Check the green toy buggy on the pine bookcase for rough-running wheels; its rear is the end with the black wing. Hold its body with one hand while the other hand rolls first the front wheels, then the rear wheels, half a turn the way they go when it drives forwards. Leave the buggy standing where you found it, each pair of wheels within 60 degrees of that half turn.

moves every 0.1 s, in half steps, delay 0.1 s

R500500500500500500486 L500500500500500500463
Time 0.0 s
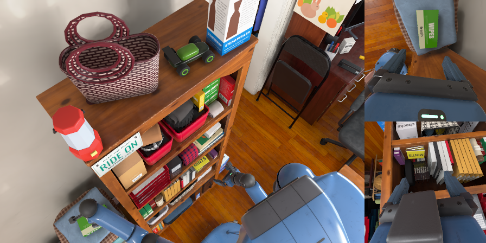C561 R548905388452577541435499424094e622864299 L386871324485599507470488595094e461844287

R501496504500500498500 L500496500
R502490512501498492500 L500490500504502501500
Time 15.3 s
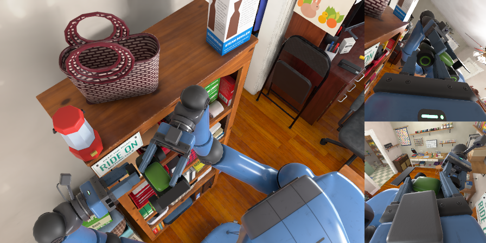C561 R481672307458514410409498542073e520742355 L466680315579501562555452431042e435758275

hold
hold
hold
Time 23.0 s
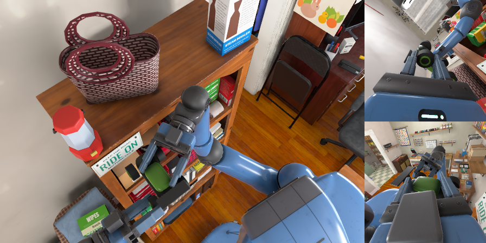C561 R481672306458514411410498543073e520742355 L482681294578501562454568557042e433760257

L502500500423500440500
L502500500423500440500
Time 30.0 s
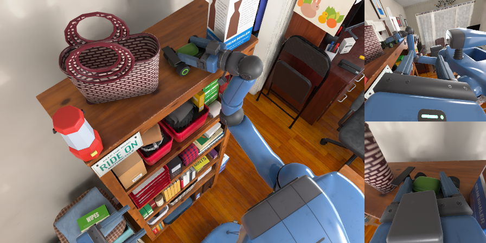C561 R498685424414514548549500587073e545756401 L470680285579501562557536426057e433759249

L502500500
hold
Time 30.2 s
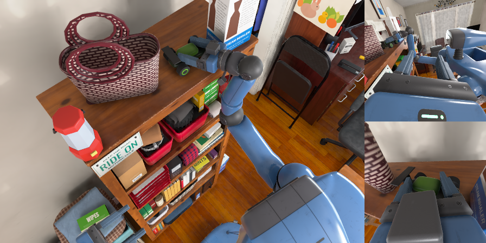C561 R498685424414514548549500587073e545756401 L470681285579501562557536426057e433759249

hold
R502498500500500500500
hold
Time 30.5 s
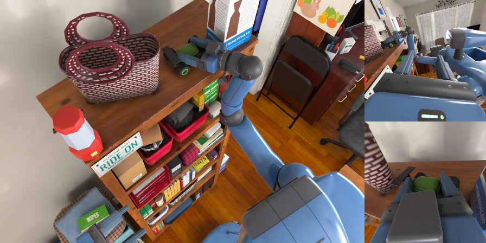C561 R498684424414514548549500587073e545756401 L470681285579501562557536426057e433759249

hold
hold
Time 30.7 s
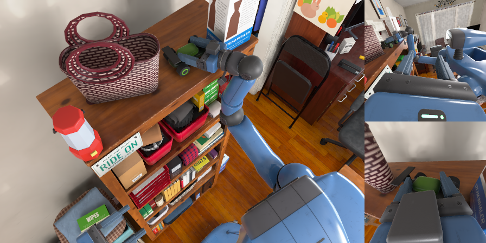C561 R498684424414514548549500587073e545756401 L470681285579501562557536426057e433759249

R502500498500500500510
R502500498500500500505
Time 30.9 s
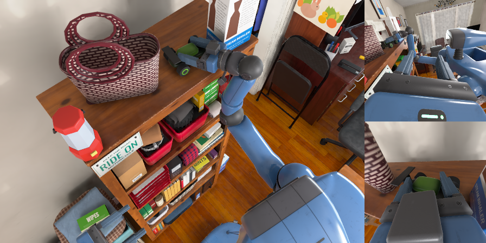C561 R498685424414514548549500587073e545756401 L470681285579501562557536426057e433759249

hold
hold
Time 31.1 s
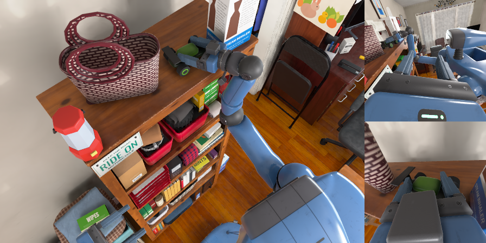C561 R498685424414514548549500587083e545756401 L470681285579501562557536426057e433759249

hold
R500498500
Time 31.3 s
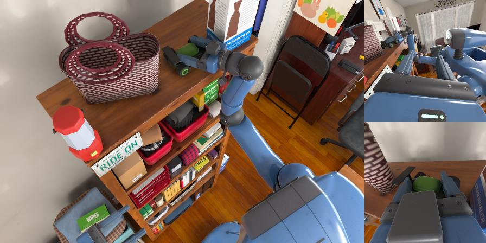C561 R498685424414514548549500587078e545756401 L470681285579501562557536427057e433759249

R504498499
R511498494
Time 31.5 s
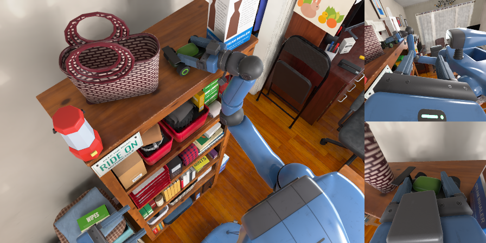C561 R499684424414514548549500587078e545756401 L470681285579501562557536427057e433759249

R522496486500500502500
R537490479501498504500
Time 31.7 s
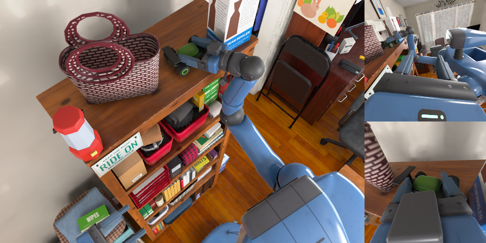C561 R501684423413513548549500587078e546755401 L470681285579501562557536426057e433759249

R550482473501494504500
R563472465503488506500
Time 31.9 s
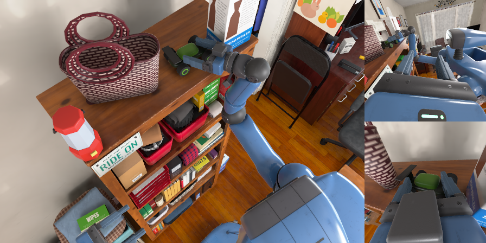C561 R506682420412512547547500588078e550754403 L470681285579501562557536426057e433759249

R569468462503484508500
R565470466503486508500
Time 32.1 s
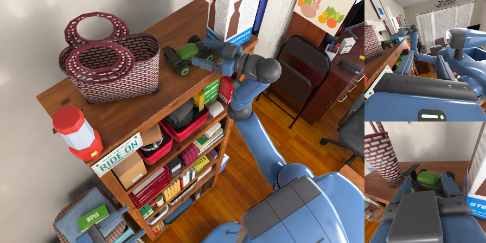C561 R513679415409509542542500591078e558751407 L470681285579501562557536427057e433759249

R554476472503488508500
R535482480503490506500
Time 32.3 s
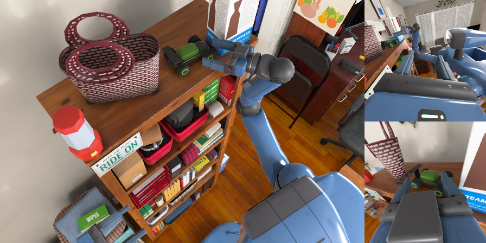C561 R520676412408505538538500593078e565750410 L471680285579501562557537426057e433759249

R518490487
R505496493500498502500
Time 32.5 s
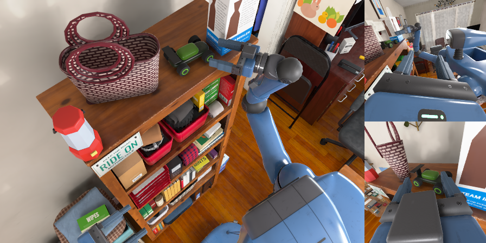C561 R522675411407504536536500593078e568749411 L471680285579501562557537426057e433759249

hold
hold
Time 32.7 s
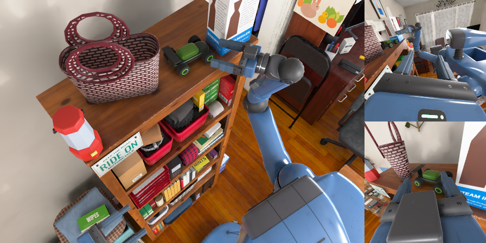C561 R522675410407503535535500594078e569749411 L470681285579501562557536427057e433759249

hold
hold
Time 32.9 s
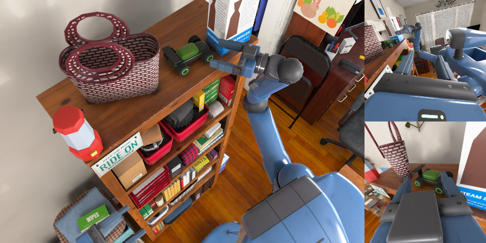C561 R522675410407504535535500594078e569749411 L470681285579501562557536427057e433759249

hold
R504500501
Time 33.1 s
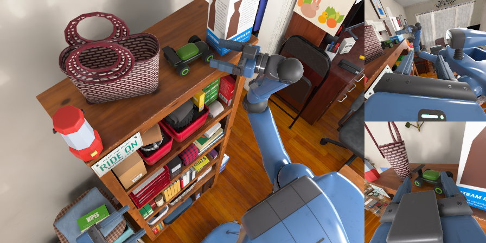C561 R522675411407503535535500594078e569749411 L470681285579501562557536426057e433759249

hold
hold
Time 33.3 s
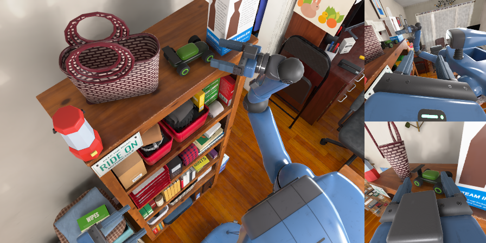C561 R523675411407503535535500594078e569749412 L470681285579501562557536426057e433759249

R500498500
hold
hold
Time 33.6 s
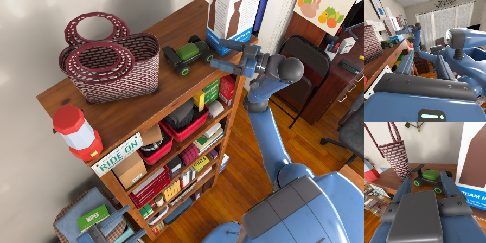C561 R522675411407504535535500594078e570749412 L470681285579501562557536426057e433759249

hold
hold
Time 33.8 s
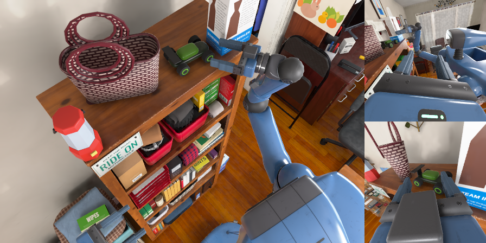C561 R522675411407504535535500594078e570749412 L470681285579501562557536427057e433759249

hold
hold
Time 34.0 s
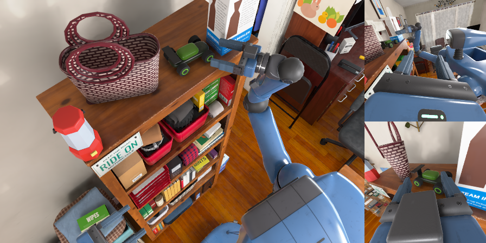C561 R523675411407503535535500594078e570749412 L470681285579501562557536427057e433759249

hold
hold
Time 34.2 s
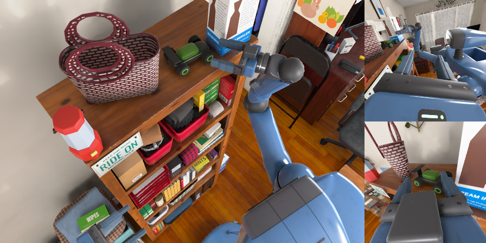C561 R522675411407503535535500594078e570749412 L470681285579501562557536427057e433759249

hold
hold
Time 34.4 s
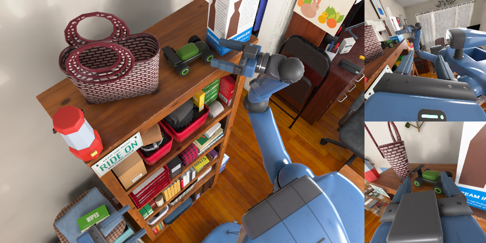C561 R522675411407503535535500594078e570749412 L470681285579501562557536427057e433759249

done
